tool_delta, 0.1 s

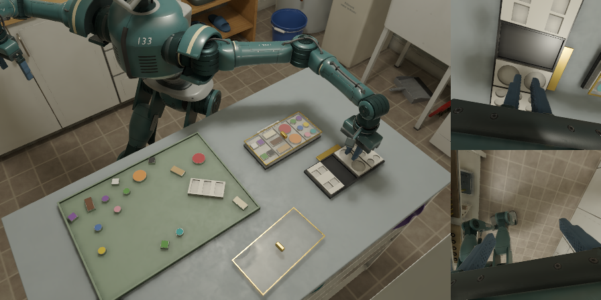R -710 788 943, 0 100 0, -88 0 47, 110. L 401 897 672, 0 100 0, -57 0 82, 18. Base. Camera 958, 0 79 61, 100 0 0

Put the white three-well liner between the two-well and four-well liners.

R500500500 L539516493500500491538 B500500500
